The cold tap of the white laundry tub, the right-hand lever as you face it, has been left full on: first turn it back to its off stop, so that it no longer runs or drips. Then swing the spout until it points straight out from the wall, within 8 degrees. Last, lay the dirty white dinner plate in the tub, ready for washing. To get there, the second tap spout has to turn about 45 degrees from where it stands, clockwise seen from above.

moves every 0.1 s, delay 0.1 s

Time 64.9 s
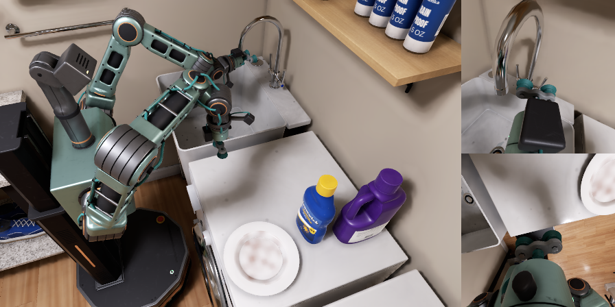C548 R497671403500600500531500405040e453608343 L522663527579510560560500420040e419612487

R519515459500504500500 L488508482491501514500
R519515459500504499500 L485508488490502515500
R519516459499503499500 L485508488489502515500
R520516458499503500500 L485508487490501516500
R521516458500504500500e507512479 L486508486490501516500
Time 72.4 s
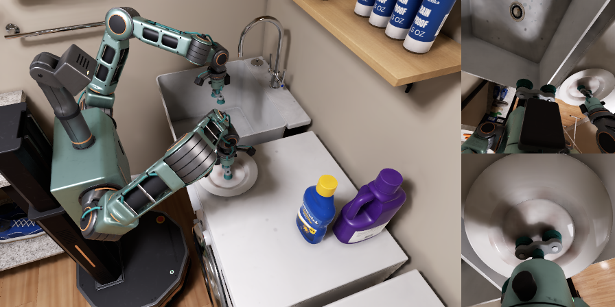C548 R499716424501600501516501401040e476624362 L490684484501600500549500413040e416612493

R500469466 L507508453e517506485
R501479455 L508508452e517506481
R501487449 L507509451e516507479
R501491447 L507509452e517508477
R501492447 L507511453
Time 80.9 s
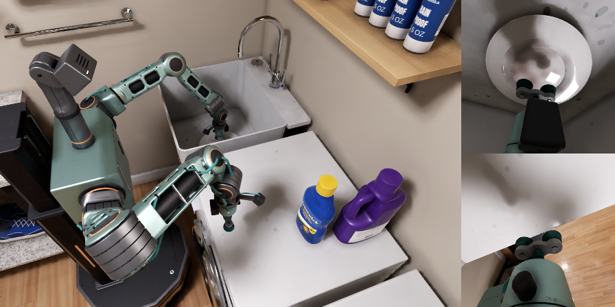C548 R500697362500600500517500401040e455623310 L487780529501600501549500413040e438664528

L499451498
L498450497
L498450496
L498451496e483469496
L498451496e482471495
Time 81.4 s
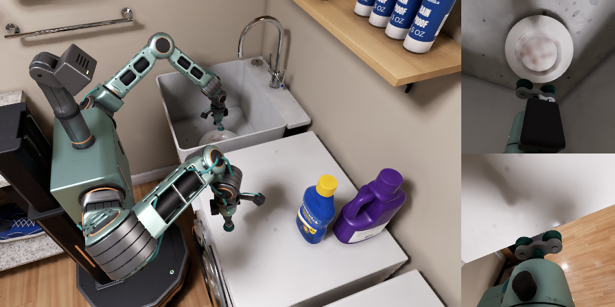C548 R500696362500600500517500401040e455623310 L486752528501600501549500413040e429644526

L498451495e483471492
L498450495e483472490
L498450495
L497452495
L498452495
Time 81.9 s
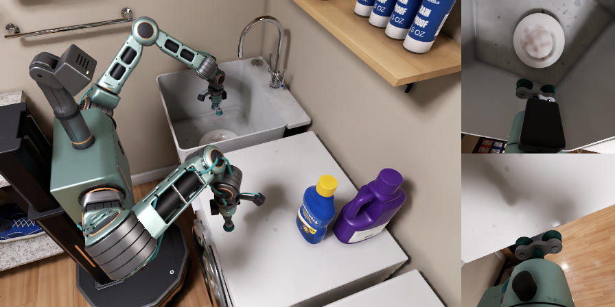C548 R500697362500600500517500401040e455623310 L485724525501600500549500413040e419629521

L498454495
L498462496
L499472497
L500484499
L500494500
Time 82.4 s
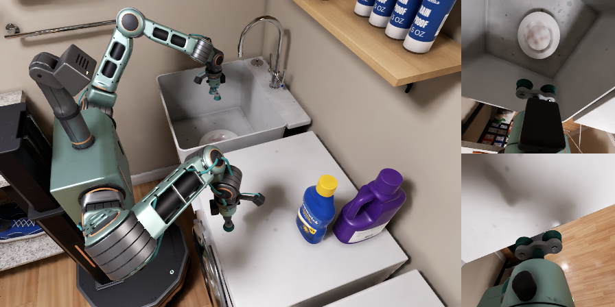C548 R500696362500600500517500401040e455623310 L484704522501600500549500413040e413620514

hold
hold
hold
hold
hold
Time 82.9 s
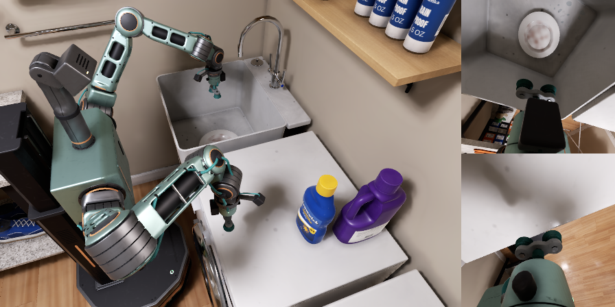C548 R500696362500600500517500401040e455623310 L484703523500600500549500413040e413620514

hold
hold
hold
hold
hold
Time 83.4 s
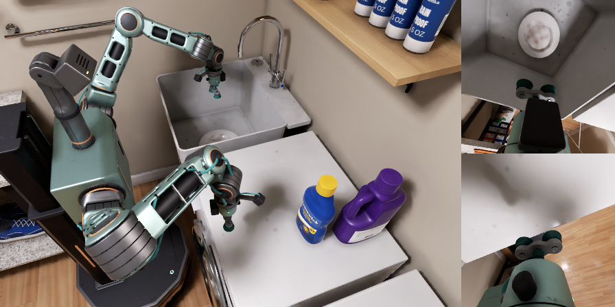C548 R500696362500600500517500401040e455623310 L484703523500600500549500413040e413620514

hold
hold
hold
hold
hold
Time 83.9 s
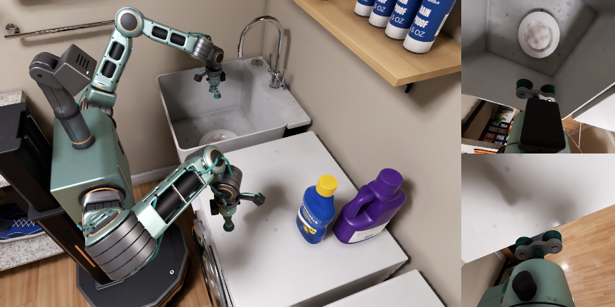C548 R500696362500600500517500401040e455623310 L484703523500600500549500413040e413620514

done
